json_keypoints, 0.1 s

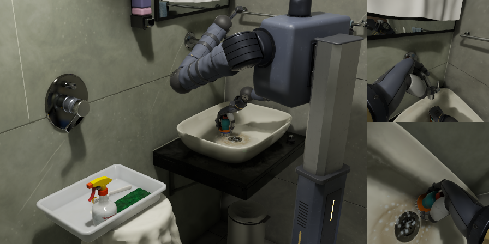R 590 -179 775, 0 0 -100, 96 28 0, 50, tips 14 14 124, 21 80 125, 4 79 125, -13 73 122, -27 75 109. L 573 -138 1213, 22 -64 -74, -97 -3 -26, 20, tips 15 -23 124, 16 -72 126, 6 -43 74, -10 -40 66, -22 -39 59. Base. Camera -911 1148 1622, 75 -54 -38, -58 -81 0
{"right": {"points": [589.6, -179.0, 894.7, 556.2, -189.0, 774.6, 623.5, -169.4, 774.7], "thumb": [13.6, 14.2, 124.3], "index": [20.6, 79.6, 125.1], "middle": [4.1, 79.2, 125.1], "ring": [-12.5, 72.6, 121.6], "little": [-27.4, 74.9, 109.4]}, "left": {"points": [547.2, -61.6, 1301.5, 554.0, -138.7, 1207.6, 592.4, -137.5, 1217.9], "thumb": [14.9, -22.8, 124.4], "index": [15.5, -71.8, 125.7], "middle": [6.2, -43.3, 73.8], "ring": [-9.7, -40.0, 66.1], "little": [-21.5, -39.1, 59.5]}, "base": [0.0, 0.0, 0.000]}

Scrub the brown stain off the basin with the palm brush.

{"right": {"points": [578.0, -146.2, 892.5, 551.6, -154.0, 772.4, 605.0, -138.5, 772.6], "thumb": [16.1, 38.6, 120.1], "index": [19.1, 64.7, 122.5], "middle": [4.7, 70.1, 123.2], "little": [-27.3, 74.7, 109.4]}, "left": {"points": [547.8, -61.5, 1301.2, 554.8, -138.6, 1207.4, 592.6, -137.5, 1217.5], "thumb": [15.0, -23.0, 124.4], "index": [15.5, -71.4, 125.7], "middle": [6.1, -43.4, 74.1], "ring": [-9.7, -40.0, 66.2], "little": [-21.0, -39.1, 59.4]}}
